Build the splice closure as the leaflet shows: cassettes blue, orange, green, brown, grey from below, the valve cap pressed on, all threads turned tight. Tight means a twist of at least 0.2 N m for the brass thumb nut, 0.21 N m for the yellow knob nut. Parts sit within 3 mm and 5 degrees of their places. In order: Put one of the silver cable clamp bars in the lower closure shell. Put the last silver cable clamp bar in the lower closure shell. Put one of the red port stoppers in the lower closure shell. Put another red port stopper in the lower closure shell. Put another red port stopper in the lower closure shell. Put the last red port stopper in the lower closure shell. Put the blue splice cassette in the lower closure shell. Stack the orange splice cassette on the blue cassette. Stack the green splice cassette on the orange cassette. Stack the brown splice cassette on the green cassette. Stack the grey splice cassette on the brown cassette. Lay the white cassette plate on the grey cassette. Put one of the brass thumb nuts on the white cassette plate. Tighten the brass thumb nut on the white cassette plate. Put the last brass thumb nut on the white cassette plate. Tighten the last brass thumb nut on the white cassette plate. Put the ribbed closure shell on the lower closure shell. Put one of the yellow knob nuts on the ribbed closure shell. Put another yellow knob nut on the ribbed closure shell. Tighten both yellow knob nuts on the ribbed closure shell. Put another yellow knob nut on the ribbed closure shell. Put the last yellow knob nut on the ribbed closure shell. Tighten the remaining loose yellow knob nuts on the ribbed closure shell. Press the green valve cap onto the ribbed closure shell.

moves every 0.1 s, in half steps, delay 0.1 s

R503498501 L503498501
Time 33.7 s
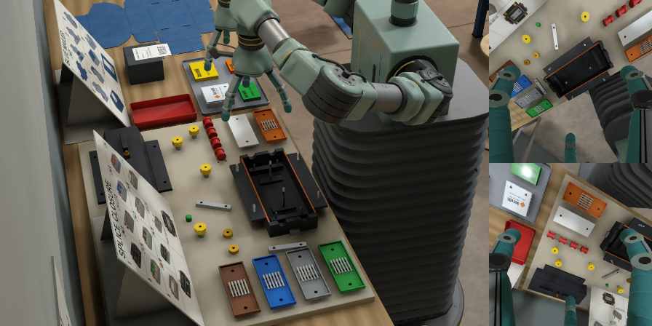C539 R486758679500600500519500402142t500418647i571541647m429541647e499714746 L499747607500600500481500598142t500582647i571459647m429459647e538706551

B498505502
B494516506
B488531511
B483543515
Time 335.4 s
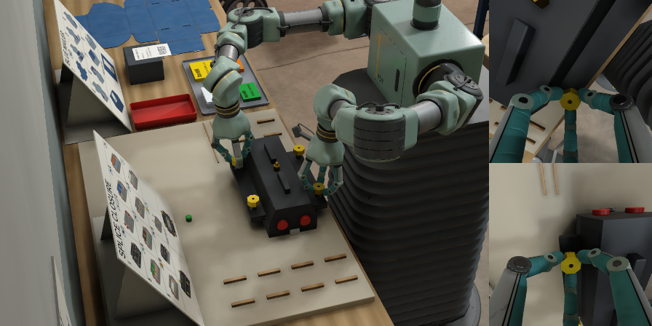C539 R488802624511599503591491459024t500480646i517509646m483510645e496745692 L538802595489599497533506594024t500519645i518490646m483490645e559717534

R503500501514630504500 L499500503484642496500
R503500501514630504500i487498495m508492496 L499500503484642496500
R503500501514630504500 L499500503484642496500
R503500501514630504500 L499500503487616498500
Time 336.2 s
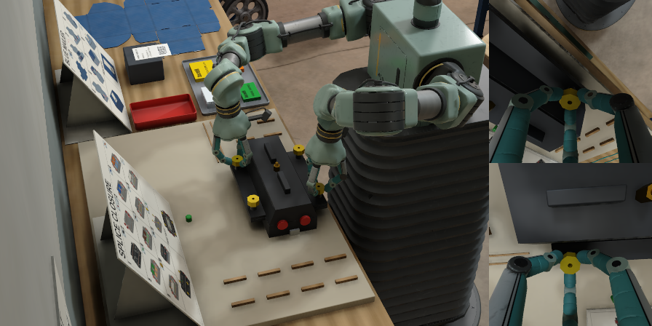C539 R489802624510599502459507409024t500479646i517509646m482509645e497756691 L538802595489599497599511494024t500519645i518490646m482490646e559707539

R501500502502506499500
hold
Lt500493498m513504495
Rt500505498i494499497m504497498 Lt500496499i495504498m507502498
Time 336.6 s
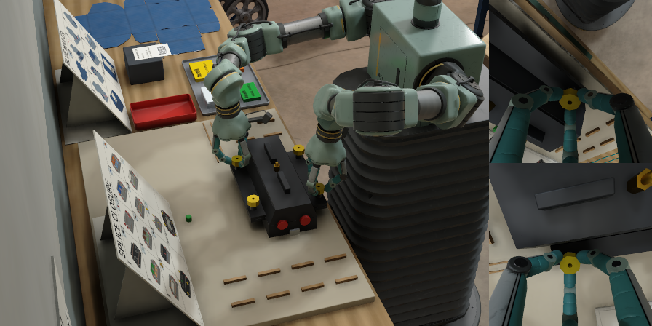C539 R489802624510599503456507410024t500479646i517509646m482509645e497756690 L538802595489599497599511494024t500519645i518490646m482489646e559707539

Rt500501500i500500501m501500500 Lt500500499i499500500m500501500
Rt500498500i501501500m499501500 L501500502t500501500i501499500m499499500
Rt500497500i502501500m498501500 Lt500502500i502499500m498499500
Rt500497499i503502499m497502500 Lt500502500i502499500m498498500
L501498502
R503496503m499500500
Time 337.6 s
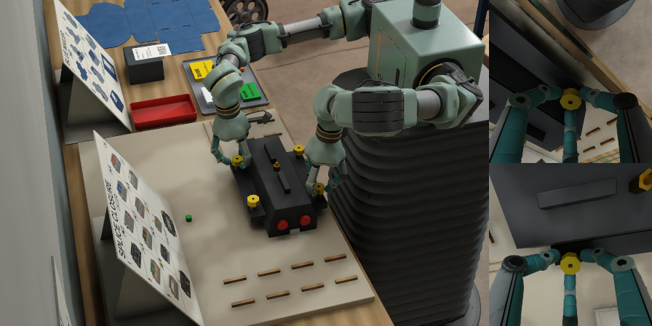C539 R489802624511599503464507407034t500475646i522512646m479512646e497755691 L538802595489599497599511502031t500523645i520489646m479488647e559707539

R498482501487376498500 L505482503514372504500
R498488501486372496500 L503488503516366505500i501499500
R501492502486372496500 L503494503516366505500t500502501i502499500m499500500e501530483
R501496502486374496500 L501496502516366504500
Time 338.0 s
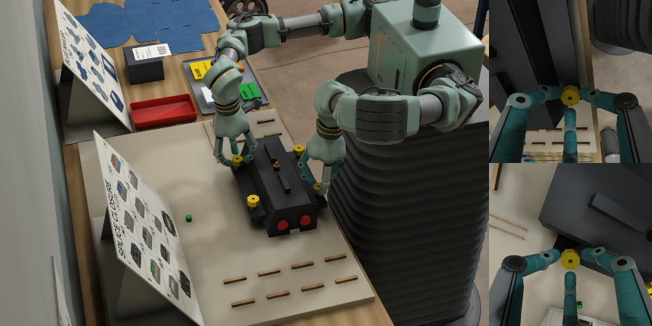C539 R488799624511599503537499407035t500475646i522513647m478512646e496748691 L539799595489599497569510572031t500523645i521488646m479488647e560712535

R501496504486374496500 L503498501514366504500t500503501i501499500m498500500
R501498504486372496500 L503498501514364504500
R501496504484372496500e499482498 L503498503514364504500
R503498501484372496500 L501498504516366505500
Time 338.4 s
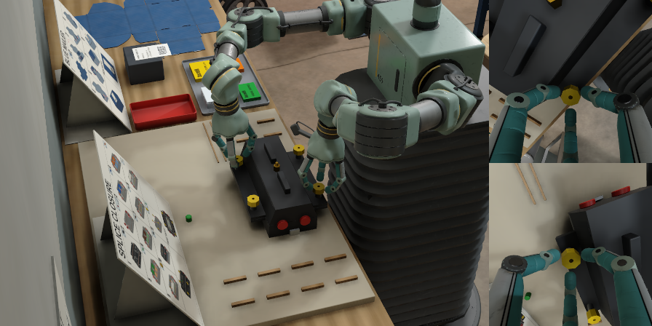C539 R488799624511599503587492452035t500475646i522513647m478512646e496744691 L539799595489599497504504600035t500525646i522488646m478488647e560716534

R503498501484374496500 L501498504516366505500
R503498503487374498500 L501498502514366506500e497534490
R501496504487372498500 L503498501514366504500
R501496502486372496500 L501498502514366504500
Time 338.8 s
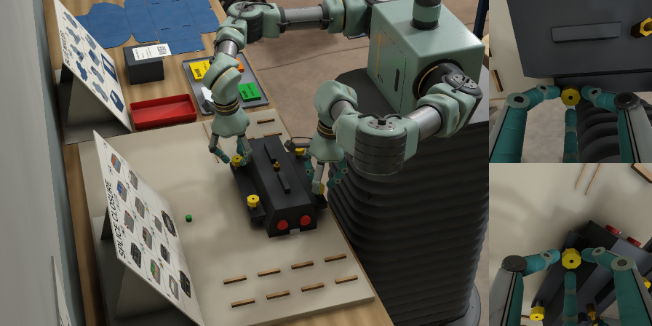C539 R488799624511599503592489538035t500475646i522513647m478512646e496739692 L539799595489599497422493562035t500526646i522487646m477488647e559724531

R501500502486372496500 L501498504516366504500
R503502501486372496500t500504501i495497500m504498500 L501502502516366505500t500496500i496502500m505502500e500538492
R503506503484372496500 L501506502514366506500
R506510505484372496500t500504500m504498500 L501510502514366504500t500496500m505502500
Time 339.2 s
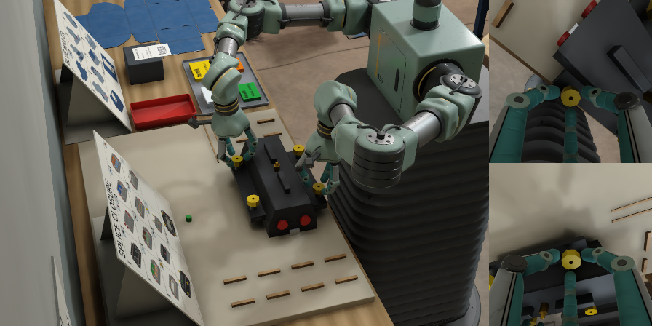C539 R488800624511599503536493593032t500476647i521512647m479512647e497736691 L538800595489599497402488483032t500524646i521488646m479488647e559731530

R504510505484374496500t500505500i496497500m504498500e499502498 L499512503516366504500t500496500i496502500m505503500
R503510503491422499500t500504498i495497497m505498498 L499510503509416503500t500496500i496502500m500501499
R503506501502510499500t500511495i485491492m514492493 L501506502500506500500t500496499i495503498m506505497
R505502503509588503500t500519489i476486484m523487485 L501500502489588497500t500488494i483510490m518511489
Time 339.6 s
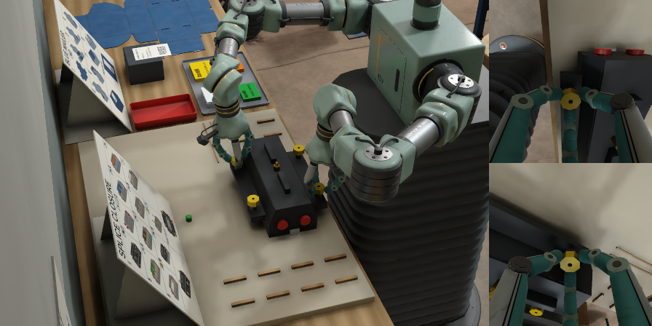C539 R488802624511599503475500597025t500480647i517510647m482510647e497736691 L538802595488599497435490425026t500520647i518489647m482489647e559737529

R503500503514628504500t500520489i474485483m525485483 L501498502484628496500t500480489i474515482m528515482
R503500503514638504500t500521489i472485481m527483481 L501498502484638496500t500486493i482512489m522510488e501454510
R503500503516642504500t500523488i469485479m527481480 L503498501484640496500t500484492i479514486m525511486
R503500503516642504500t500523487i468486478m527480479 L503496501484642495500t500481489i475517482m529513482
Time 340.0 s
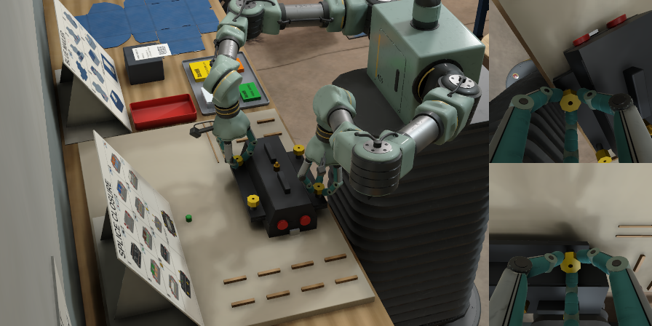C539 R488802624511599503546493589022t500482645i518508646m485512646e496738692 L538802595489599497401488490022t500519646i516489646m482491646e559729530

R503500503516642505500e499528496 L503496501482640495500t500478487i472519479m532514479
R505498503516640504500 L502496499482640497500
R505498503516638504500t500522488m527479479 L502496499484640496500i471519478
R504498501516638504500 L502496499484640496500e502458512
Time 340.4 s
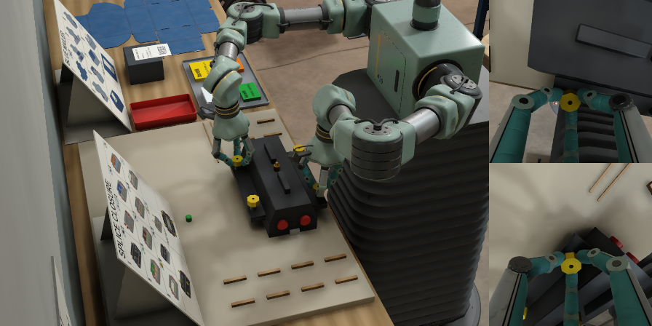C539 R488802624511599502597489521022t500482645i517509646m484511645e496743692 L538802596489599497429494570022t500518645i516490646m483492645e559723532

R504498501518638503500i468486477e501530491 L500496500482640497500
R504498501516638504500i467486477 L500496500482640497500
R504498501515640502500i466488476m525477480 L500496500482640497500i470519476m531513480
R504498501515640502500i464492477m522475481 L499496498484640496500
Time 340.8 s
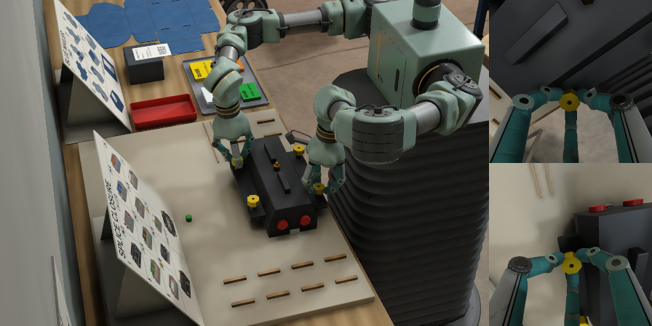C539 R488802624510599502580493440022t500482645i520503646m488515644e496748692 L538802596489599497508504600021t500518645i516489647m483491645e559715535

R504498501515640502500i462497477m519471481 L500498500484642496500
R507496502513616502500t501522488i461502478m514467482 L500498500484642496500e500462521
R500496500508570504500t501521489i467507482m512464483 L498496501482640497500t500480489i470521475m532513479
Rt501519490i471511486m507462484 L498496501486614496500
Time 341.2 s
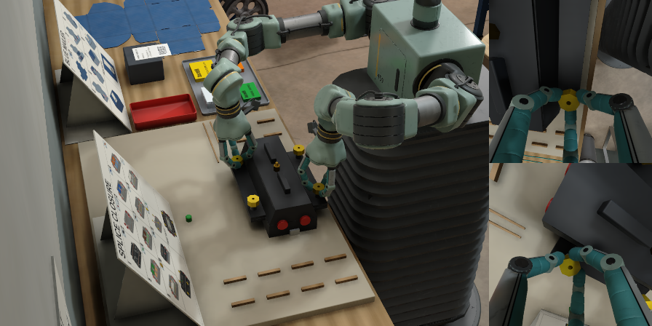C539 R489802625511599503521500402020t500482645i515496644m494520643e496752692 L539802596489599498574510566021t500517644i517489646m483490646e559711537

Rt501518491i472513488m505463486 L498496501491568499500
Rt501517491i474513489m504464487
Rt501517492 L498496501m534512478
R496496499t501517491m504465488
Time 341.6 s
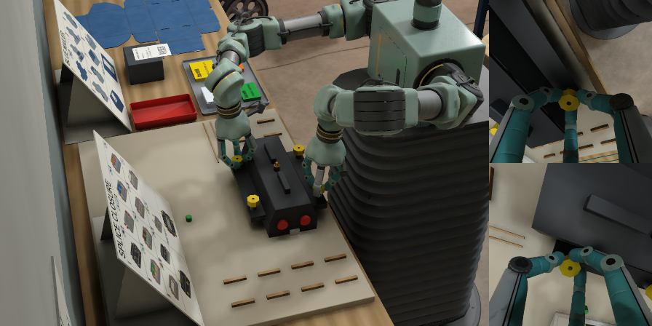C539 R489802625511599503509502400020t500482645i515499644m494520643e497752691 L539802595489599497597511521021t500517644i516489646m483491646e559707539

Rt502518491
Rt501509496i487502495m503482496 L499496503496516501500
Rt500501500i500499500m501500500 L499496503494544500500e497504499
R494492500498480501500t500499500i501501500m499501500 L499496503492570500500t500481490m533511478
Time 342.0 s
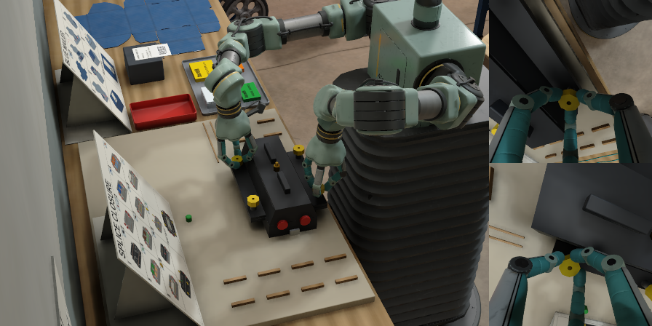C539 R489802625511599503509502400020t500482645i515499644m494520643e497752691 L539802595489599497598511518021t500517644i517489646m484491646e559706540

R494486500493440498500t500498500i501502500m497501500 L499496503491584499500e501506496
R496482499489404497500t500497499i501503499m495501500 L499496503492572500500e499508496
R496480501487384498500t500497499i500503499 L499496503494544500500
R499486503487380498500t500498499 Li471522475m535510477
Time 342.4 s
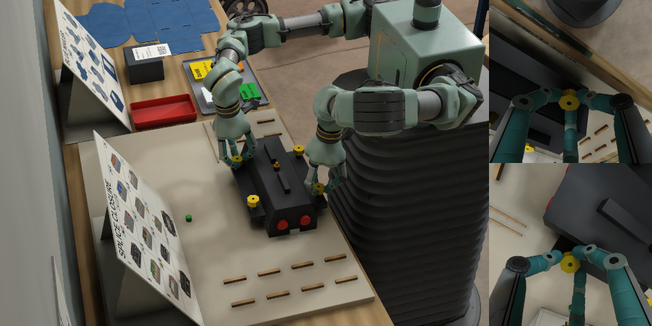C539 R489801624511599503538498407027t500478646i520501645m492521643e496749691 L538802595490599497596509474021t500517644i516488646m483491646e559707539

R499492503487380498500
R501496502486380496500t500500501i503505501m495497502e500484500 Li472523476m536508477
R501498502486380496500t500499502i503508502m492494503
R503502503486382496500t500501501i496506502m494488503
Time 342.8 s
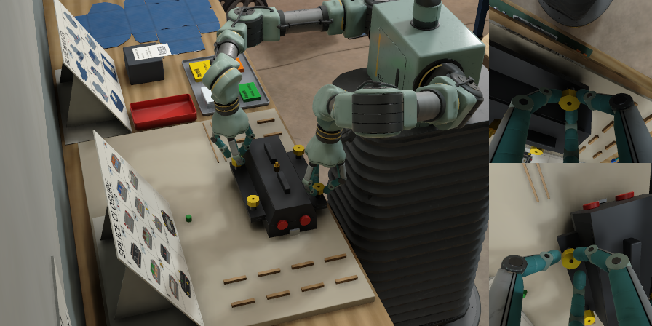C539 R488799624511599503594491467030t500476645i520504645m488521644e496743692 L538802595490599497594509467021t500517644i516488646m483492646e558707539

R503506503487382498500t500503501i496504502
R505508503487382498500t500505500i496501501 Lt500481491i472524476m536507477
R505510503487380498500i500501500m498499500
R503512503t500502499i496497498m503498498
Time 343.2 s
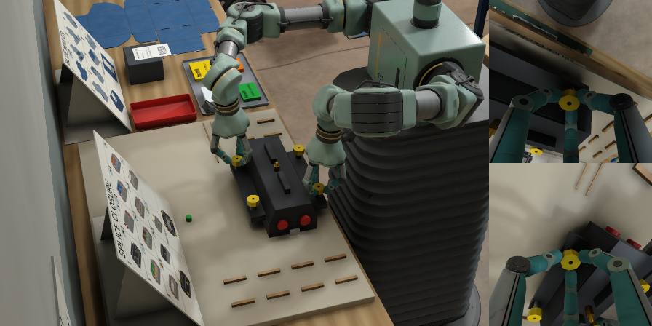C539 R488801624511599503592489539026t500479647i518511647m482511647e496740692 L538802595490599497594509467021t500518644i516488646m483492646e558707539

R503506501500498500500t500510495i485491492m514492493
R503502501507566502500t500518491i477486486m524487486
R503500503511600503500t500524486i470483479m531483479 Lt500482491i473524476m536505478
R503498503509588501500t500524487i468485478m529481479e499526498
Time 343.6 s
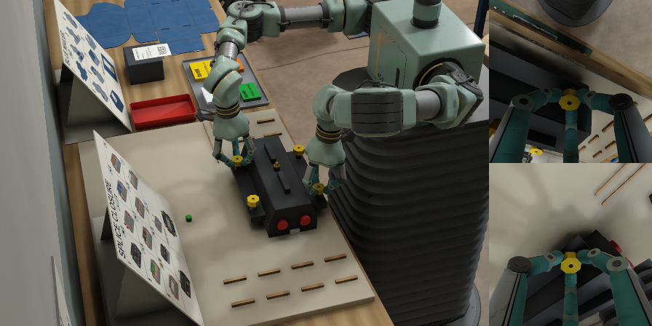C539 R488802624511599503588489545023t500480646i518508646m484511646e496740692 L538802595490599497594509467021t500518645i516489646m483492646e558707539

R503498503504554501500i467489478m526479479
Rt500522488i466493479m523476480
Ri465496479m521474481
Rt500521488i465497480m520473481 Li473524476m535504478
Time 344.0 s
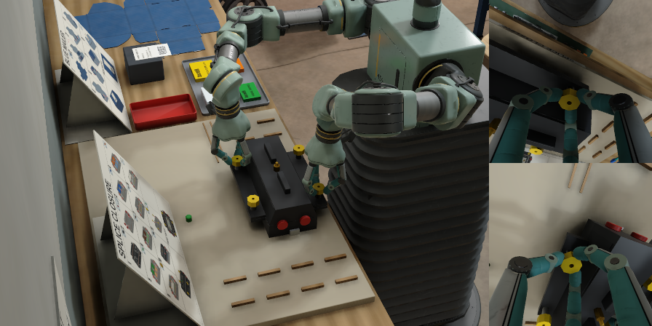C539 R488802624511599502599489507022t500482645i519502645m489515645e496744692 L538802595490599497594509467022t500518645i517489646m484491646e559707539

hold
R503498503502514499500i464499481m519472481 Lt500491496i485512490m520504490
R503498503504540501500 Lt500501500i499500500m500501500
R503498503506550500500t501521489i464500481m518471481 L501492504503480503500t500502500i501499500m499499500
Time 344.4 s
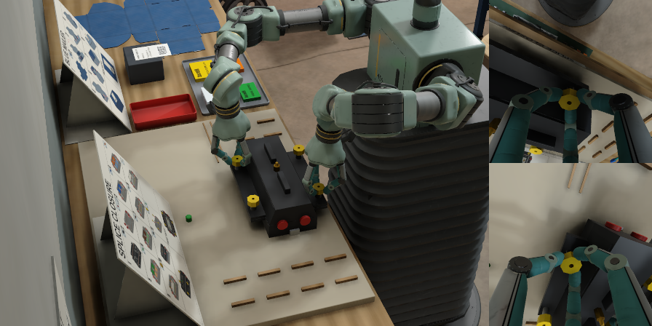C539 R488802624511599503599489503021t500482645i519502645m488515645e496744692 L538802595490599497594509467022t500518645i517489646m483491646e559707539

R503498503504536501500t501521489i464501481m518470481 L503486503508442504500t500502500i502499500m498498500
Rt501521489i463503481m517469481 L503486503510408505500t500494498i490507495m513505494
L503492503511392503500t500486494i481512489m521512488
R503498501500504500500t501520489i463505481m516467480 L503500503511388503500t500479490i474516484m527515483
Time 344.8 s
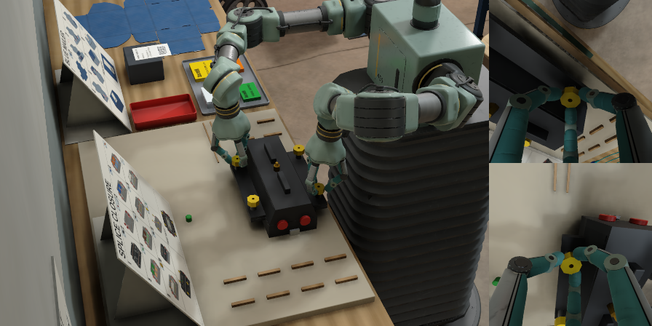C539 R488802624511599503598490484021t500482645i519502645m488515645e496745692 L538800595488599497599512504024t500521645i518490646m484490646e559710537

L501506502514386504500t500483492i477510487m522515486
Rt501520489i463506481m516466480 L501508502t500482491i473508485m522519484
R503498501t501520489m516466480 L501508502500500500500t500480489i468506482m521524481
Rt501520489m516466480 L501508502491566497500t500477487i465507479m523527478
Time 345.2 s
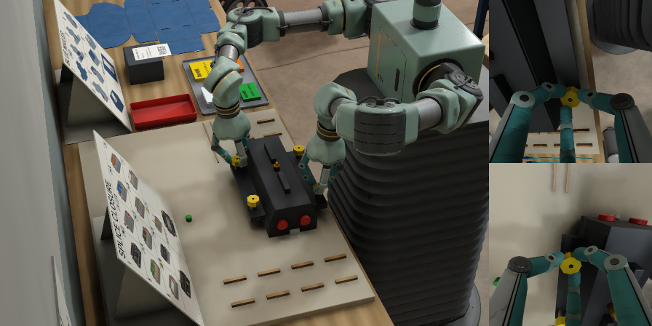C539 R488802625510599503598490484021t500482645i518503645m487514645e496745692 L538801595488599497581511558022t500519645i520496645m489486645e559715535

Rt502521489 L501508502488600495500i465506480m523527479
Rt502521488m517466479 L501508502491588497500m525526478
Rt502521489 L502508499493554498500i470509482m528523478
Rt502521489 Li476516482m534517477
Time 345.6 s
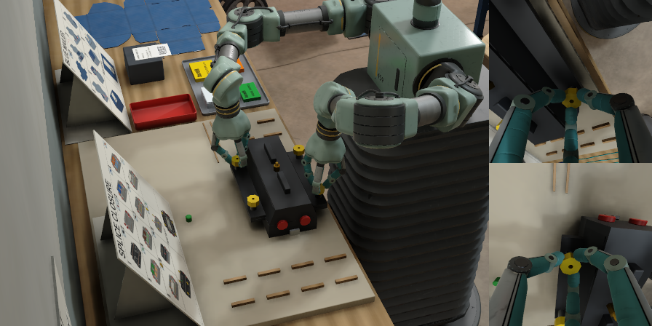C539 R488802625511599502598490484021t500482645i517503645m485514645e496745692 L538800596488599497599512510020t500519645i510491643m480493646e559711537

Rt502521488
Rt502521488
Rt502521488
Rt502521488i464505480m518465478 L504510492497526497500e499496504
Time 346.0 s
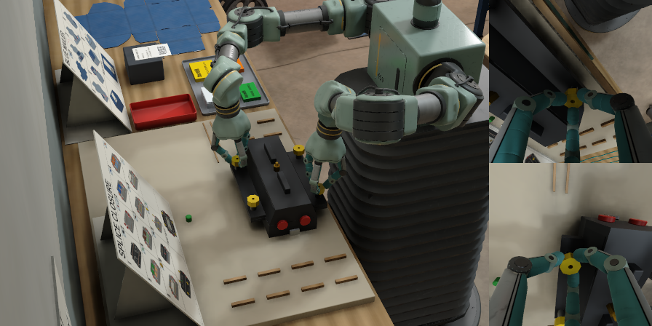C539 R488802625511599502598490484021t500482645i517503645m485514645e496745692 L538800596487599497599513506020t500519645i510491643m480493646e559710537

Rt502521488 L504510492492566494500
Rt502521488m519465478 L502510493490580495500i479517483m536514477
Rt502522488i463504480 L502510493492558496500i479517483m535515477
Rt502522488 L500510492497526497500
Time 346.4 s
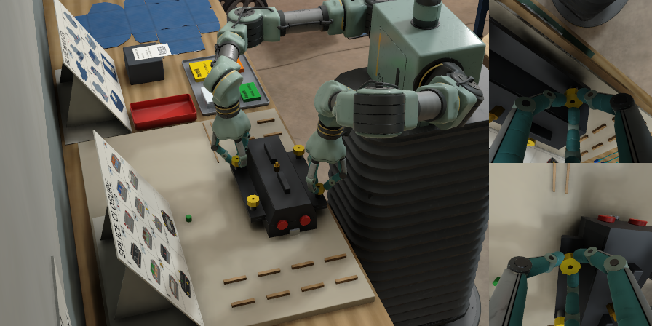C539 R488802625511599502598490484021t500482645i517504645m485513646e496745692 L538800597488599497596511473020t500519645i508489643m479495646e559707539

Rt502522488 L500510492
Rt502521488 Lt500479488i481517484m534512479
Rt502521488i464504480 Lt500481490i484516486m531511482
Rt502521488m519466478 Lt500490496i491508494m517506493
Rt502521488 Lt500499500i499500500m501500500
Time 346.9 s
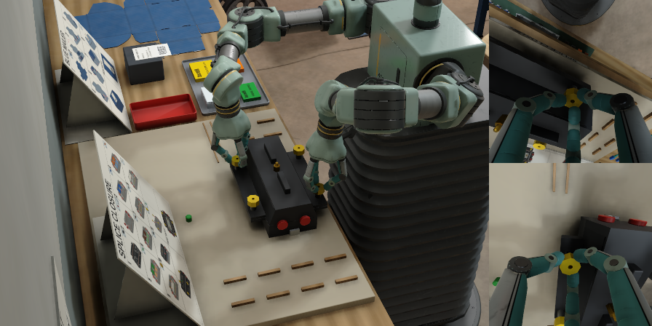C539 R488802625511599502598490484021t500482645i517504645m485513646e496745692 L538800597488599497594510468019t500519645i508489643m480496645e559707539

Rt502521489 Lt500501500i501499500m499499500
Rt502521489 Lt500502499i503498500m497498500
Rt502521489 Lt500502499
Rt502521489 Lm497498501
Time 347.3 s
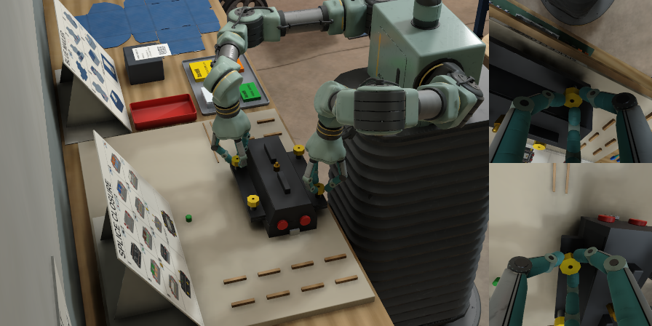C539 R488802625511599502598490484021t500482645i517504645m485513646e496745692 L538801596488599497594510468024t500523645i510489642m479495645e559707539

Rt502521489 L503504497502480499500i502498502
Rt502521489 L505496496506442500500
Rt502521489 L505494496511406501500t500503501i511499505m505496501
Rt502520489m519466479 L503496497513388502500
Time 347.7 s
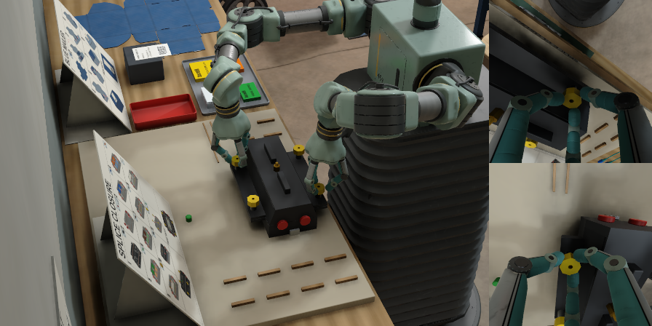C539 R488802625511599502598490484021t500482645i517504645m485513646e496745692 L538800596489599497599511496028t500524645i514488644m477493646e560709537

Rt502520489i464504480 L502504499514382504500m505497501
Rt502520489 L500508500512382505500t500502501m504500500e493534490
Rt502520489 L501508502t500496499i494504498m506503497
Rt502520489 L501504502500500500500t500485495i481511491m518511490
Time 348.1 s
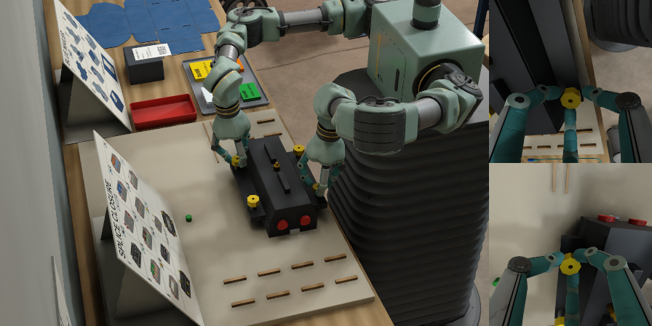C539 R488802625511599503598490484021t500482645i517504645m485513646e496745692 L538802595489599497579511560031t500527646i520488646m482489646e559715535

Rt502520489 L501500502493566498500t500476489i472516482m527516481
Rt502520489 L503498501489600497500t500479489i473516481m529517479
Rt502520489 L503498501489590497500t500482491i477515484m528512482
Rt502520489 L503498501493554498500t500488494i484515489m525506487
